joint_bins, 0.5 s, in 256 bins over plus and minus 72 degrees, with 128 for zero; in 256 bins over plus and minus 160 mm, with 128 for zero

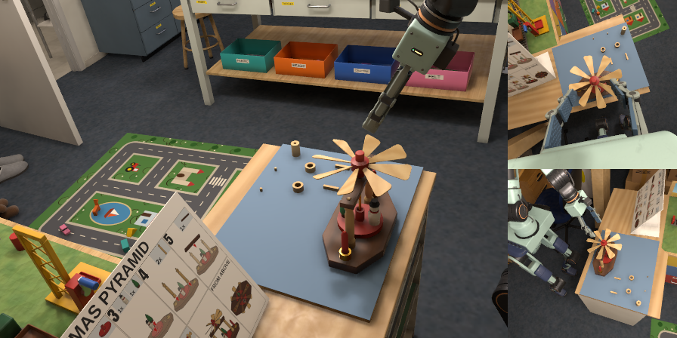R joints -106 37 -112 131 -125 -48 -40, 437 92 335, 43 4 -90, 8 -100 -1, 80. Torso joints 337. Camera 165 797 788, 52 -61 -60, -82 -55 -14

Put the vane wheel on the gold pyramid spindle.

126 129 125 128 127 127 128 148 128
